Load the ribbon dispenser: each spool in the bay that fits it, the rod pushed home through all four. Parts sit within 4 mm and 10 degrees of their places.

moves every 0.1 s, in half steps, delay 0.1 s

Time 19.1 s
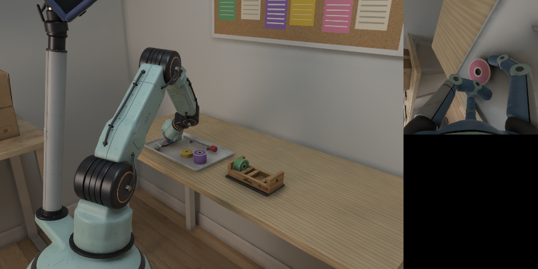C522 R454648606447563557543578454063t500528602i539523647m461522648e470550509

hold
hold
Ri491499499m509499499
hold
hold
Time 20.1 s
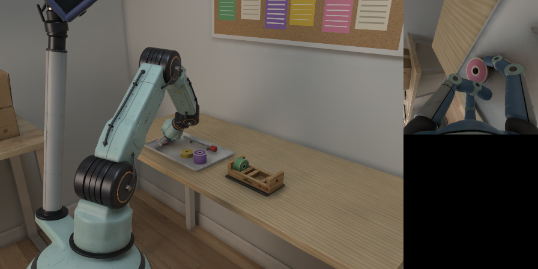C522 R455646606447563557545577456052t500528602i533517648m468516648e470549508

R536446468517476479500
R557442448526464467500
R571444434532454458500
R579452425536446453500
R585462419539442448500
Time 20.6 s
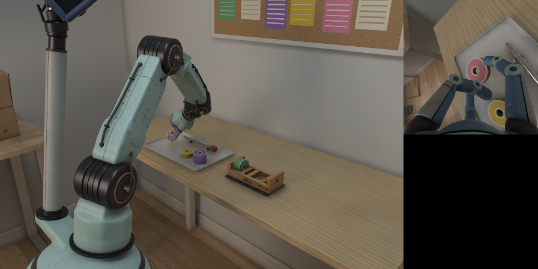C522 R468633593448565556574567490052t500528602i533517648m468516648e472540497

R590472416541440447500
R590476416539438448500
R590482416538436449500
R591484414539434448500
R593488416539434448500
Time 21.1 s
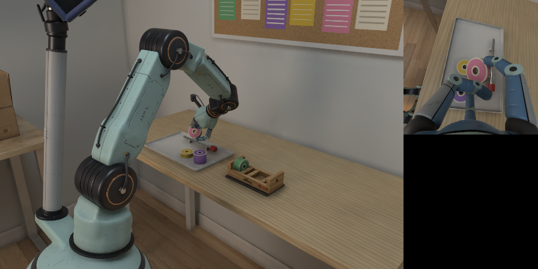C522 R495626568450569553579512560052t500528602i533517648m468516648e477534483

R591490414539434448500
R591494414538432449500
R591496414538432449500
R594500415538432449500
R591504414536432450500
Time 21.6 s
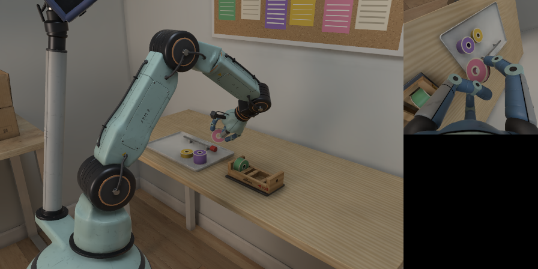C522 R517624548452573550530461587052t500528602i533517648m468516648e483534477

R590510416535432452500
R589516418534432454500
R581524427530438459500
R564528441525450466500
R542526459516466477500
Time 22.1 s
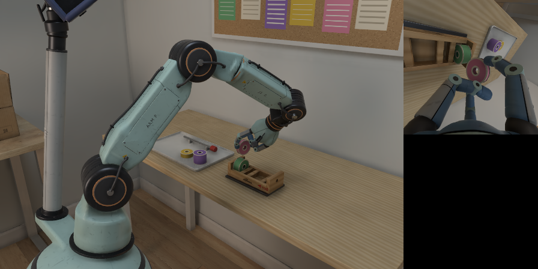C522 R542628525455577546456437563052t500528602i533517648m468516648e497541471

R524520476508480487500
R512512489
R503504498500498497500
hold
hold
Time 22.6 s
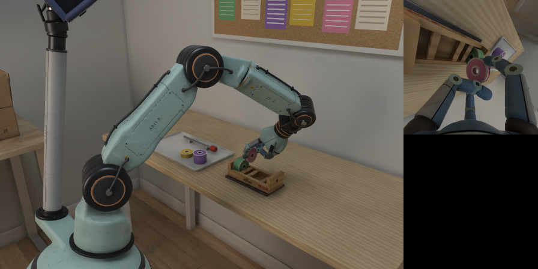C522 R545631522456578544446437556052t500528602i533517648m468516648e499543471

hold
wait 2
R500506503503500500500
R498514504
R498524504
R496532505502502499500
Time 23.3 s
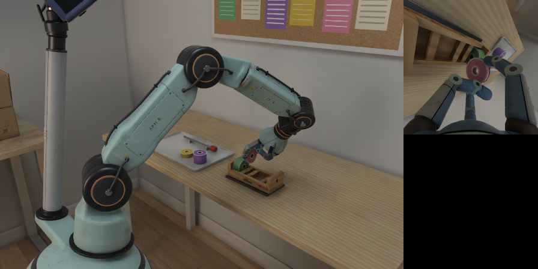C522 R545633522456577545446437556052t500528602i533517648m468516648e500544471

R498536504
R498536501
R500536500
R500532500
R500524500
